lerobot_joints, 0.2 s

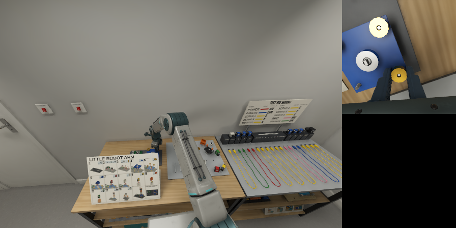R joints -10 61 12 78 -15 42 -42, 641 176 69, -1 0 -100, 94 -35 0, 23. Torso joints 589. Base. Camera 11 139 858, 81 -10 -57, -12 -99 0
{"j1.pos": -9.8, "j2.pos": 61.4, "j3.pos": 11.6, "j4.pos": 78.3, "j5.pos": -15.3, "j6.pos": 42.2, "j7.pos": -42.3, "grip.pos": 21, "t1.pos": 589.1, "forward.pos": 0.0, "left.pos": 0.0, "turn_left.pos": 0.0}

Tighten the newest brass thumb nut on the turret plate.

{"j1.pos": -14.5, "j2.pos": 60.7, "j3.pos": 4.0, "j4.pos": 78.7, "j5.pos": -5.6, "j6.pos": 40.8, "j7.pos": -19.1, "grip.pos": 0, "t1.pos": 589.0, "forward.pos": 0.0, "left.pos": 0.0, "turn_left.pos": 0.0}
